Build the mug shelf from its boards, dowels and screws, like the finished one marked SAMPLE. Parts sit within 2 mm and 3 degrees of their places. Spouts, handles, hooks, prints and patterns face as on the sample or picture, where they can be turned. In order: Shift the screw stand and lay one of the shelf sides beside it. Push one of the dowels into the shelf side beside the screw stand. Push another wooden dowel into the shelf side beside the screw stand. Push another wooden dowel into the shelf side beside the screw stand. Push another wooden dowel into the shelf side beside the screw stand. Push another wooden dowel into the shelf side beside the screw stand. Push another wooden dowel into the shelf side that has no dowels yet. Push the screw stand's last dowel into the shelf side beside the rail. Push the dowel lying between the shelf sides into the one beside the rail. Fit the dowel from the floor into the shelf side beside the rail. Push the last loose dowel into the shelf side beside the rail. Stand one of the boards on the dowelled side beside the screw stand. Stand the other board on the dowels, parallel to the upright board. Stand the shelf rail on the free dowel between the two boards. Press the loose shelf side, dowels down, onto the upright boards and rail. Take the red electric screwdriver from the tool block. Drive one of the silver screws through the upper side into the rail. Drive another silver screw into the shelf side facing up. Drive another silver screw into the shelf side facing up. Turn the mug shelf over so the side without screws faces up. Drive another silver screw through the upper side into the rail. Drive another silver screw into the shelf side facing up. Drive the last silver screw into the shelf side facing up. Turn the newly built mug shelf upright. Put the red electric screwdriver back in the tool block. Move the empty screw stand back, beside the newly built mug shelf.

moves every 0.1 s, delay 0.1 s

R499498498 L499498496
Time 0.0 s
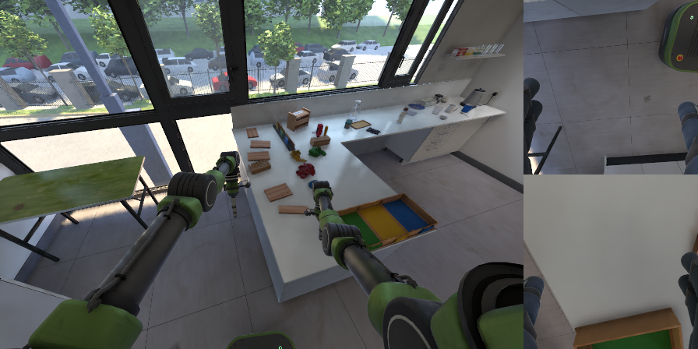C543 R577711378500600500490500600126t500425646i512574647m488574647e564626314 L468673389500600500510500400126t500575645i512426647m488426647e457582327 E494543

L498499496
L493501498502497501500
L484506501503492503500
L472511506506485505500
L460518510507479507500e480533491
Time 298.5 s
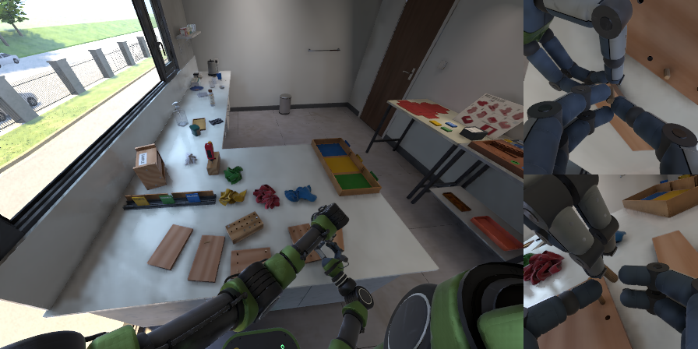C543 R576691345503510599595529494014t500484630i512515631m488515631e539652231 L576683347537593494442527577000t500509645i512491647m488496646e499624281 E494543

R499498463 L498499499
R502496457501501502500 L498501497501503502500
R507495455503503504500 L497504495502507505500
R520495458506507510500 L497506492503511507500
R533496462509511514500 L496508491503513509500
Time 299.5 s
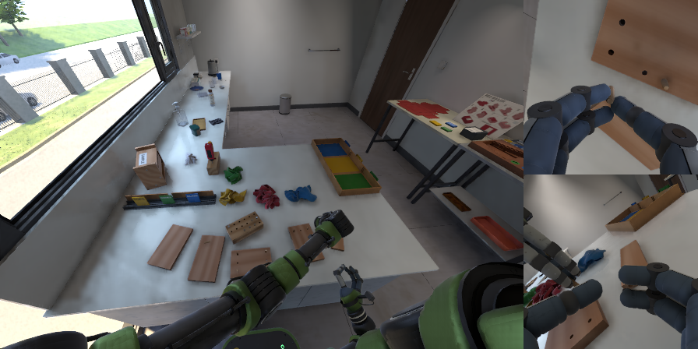C543 R591689317519498598584551485014t500484630i512515631m488515631e527651240 L573687343521598493458516589000t500509645i512491647m488496646e501624279 E494543

R505499495 L496508490503514510500
R501499498501501501500 L496509490503514509500
L496509490503514509500
L496510491502512509500
L496511491502511508500
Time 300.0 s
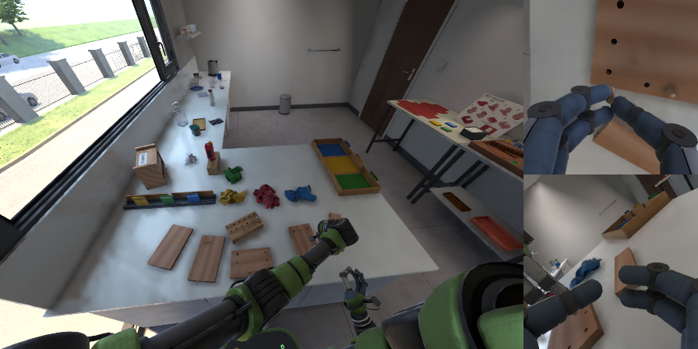C543 R595688316523497597581556483014t500484630i512515631m488515631e528651241 L572691340506600494475507596000t500509645i512491647m488496646e502624277 E494543

L497511494
L498511496501504503500
L499508498
hold
hold
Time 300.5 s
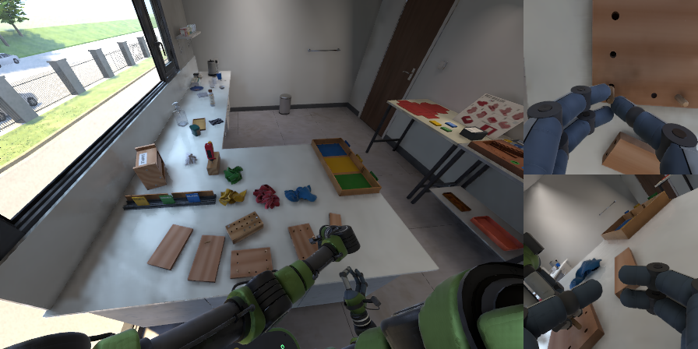C543 R595688316523496597581556483014t500484630i512515631m488515631e528651241 L571696338498600496484504599000t500509645i512491647m488496646e504624276 E494543

hold
hold
L500500499
L500502500
L500503500
L500503500
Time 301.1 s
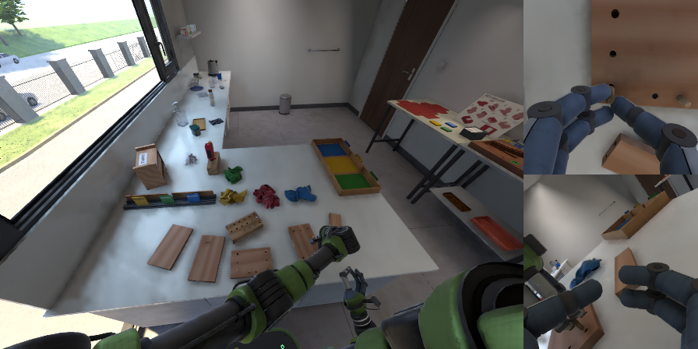C543 R595688316523496597581556483014t500484630i512515631m488515631e528651241 L571697338498600496484504599000t500509645i512491647m488496646e504623276 E494543

L499503499
L499504499
L499504498
L499504499
hold
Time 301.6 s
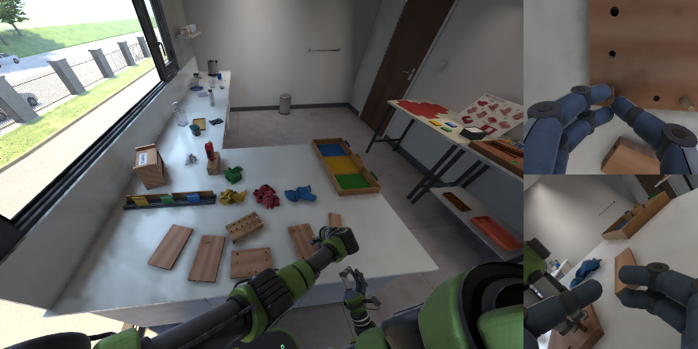C543 R595688316523496597581556483014t500484630i512515631m488515631e528651241 L571699338498600496484504599000t500509645i512491647m488496646e505622276 E494543

L499501499
Lt500499500
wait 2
Li500503499
Lt500499500i500500501
Lt500501500i500498500m500498500
Lt500503500i500497500m500497500
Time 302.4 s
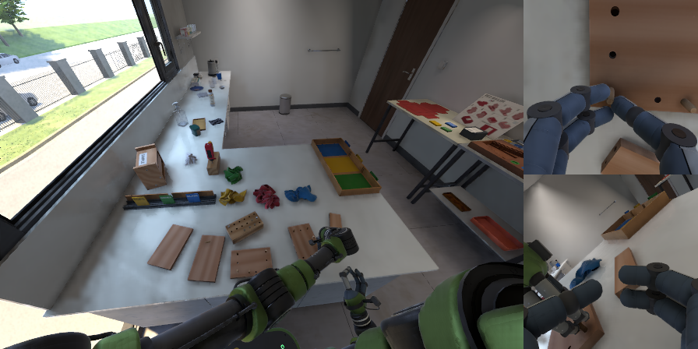C543 R595688316523496597581556483014t500484630i512515631m488515631e528651241 L571700338498600496484504599000t500509646i512490648m488496646e505622277 E494543

Lt500504499i500496499m500495500
L500499499t500506499i500495499m500491500
Lt500504500i500497500
Li500498500m500494501
hold
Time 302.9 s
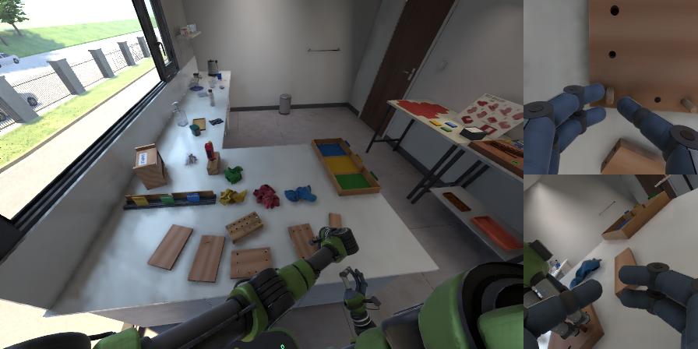C543 R595688316523496597581556483014t500484630i512515631m488515631e528651241 L571700338498600496484504599011t500515645i512485647m488488646e505622277 E494543

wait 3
L499496499
L499490499i500501500
L498486495503500500500
L498487489508500500500
L497491484512501500500
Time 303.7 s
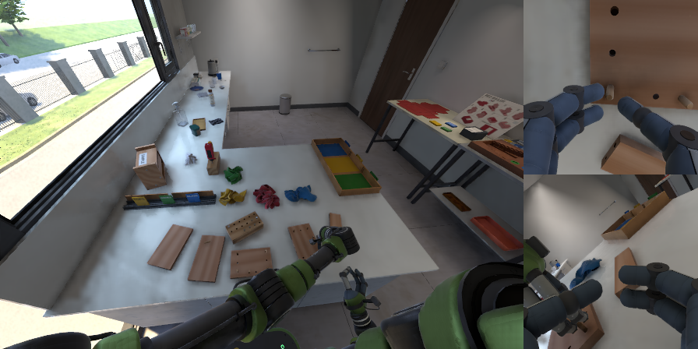C543 R595688316523496597581556483014t500484630i512515631m488515631e528651241 L571697338498600496484503599012t500515645i512485647m488486647e505623276 E494543

L497495482514500500500
L497500486512500500500
L498504491507500500500
L499509496
L499512499
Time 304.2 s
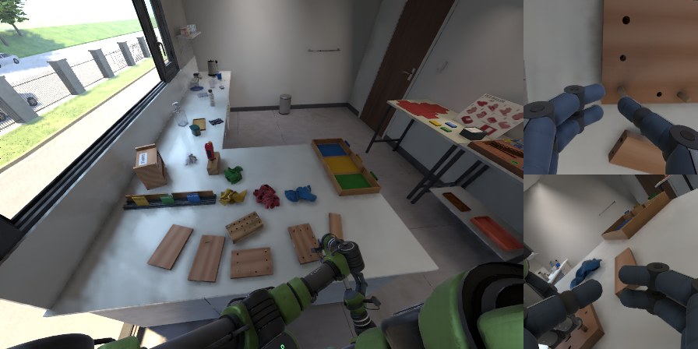C543 R595688316523496597581556483014t500484630i512515631m488515631e528651242 L571696333498599512484488598012t500515645i512486647m488486647e500632267 E494543

L499514499
L499516499
L499515498t500501501
hold
L498513497t500503502
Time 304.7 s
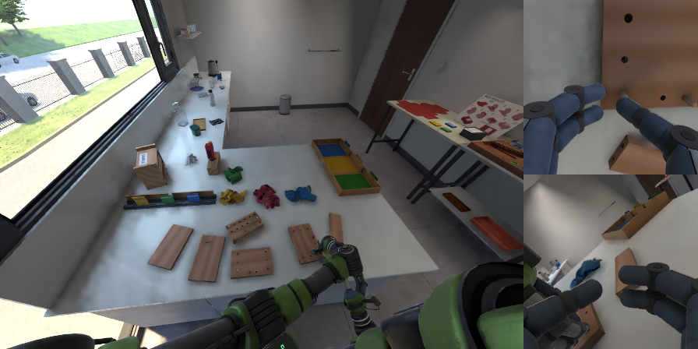C543 R595688316523496597581556483014t500484630i512515631m488515631e529651242 L571699334498599514484486598010t500514644i512486647m488486647e501631268 E494543

hold
Lt500503503
Lt500504503
Rt500498500i500502500m500502500 L498512498
L498505498
L498496498t500505503
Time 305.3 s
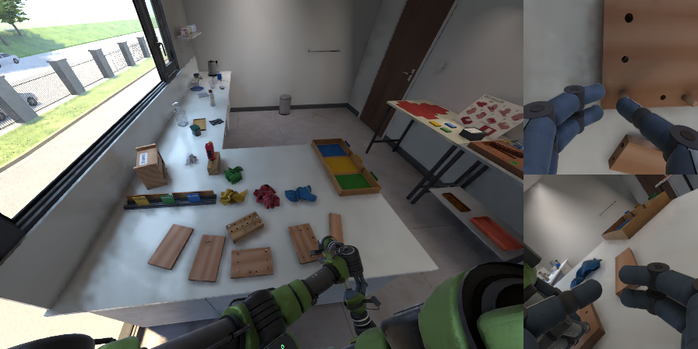C543 R595688316523496597581556483015t500483630i512516631m488516631e529651242 L571699334498599515484485598011t500514644i512486647m488486647e501631268 E494543

L500482501496500500500
L502466505494499500500
L506449512489497499500t500499500
R498498499500500499500 L509442516484496500500t500498499
R498495504501499496500 L511438520481497500500t500497499
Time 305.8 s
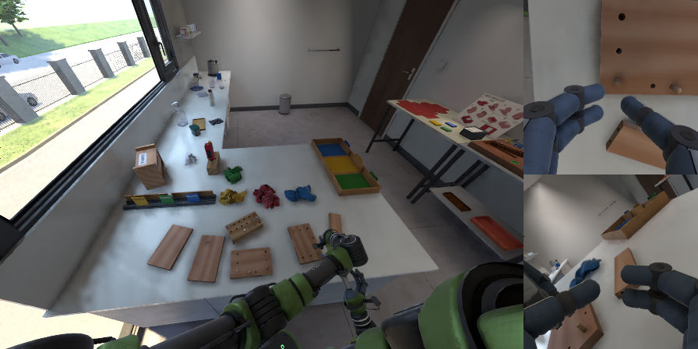C543 R595688316523496597581556483017t500482630i512517631m488517631e528651241 L572688335498600506483493598015t500518647i512486647m488486647e501630269 E494543

R499491511501497492500 L510437520479498500500t500498499
R498484522502493486500 L508436519480499499500t500499499
R497477531503490480500 L505434516481500498500
R493471540505488475500 L502434514482501497500
R490468545506486471500 L499433512483502496500
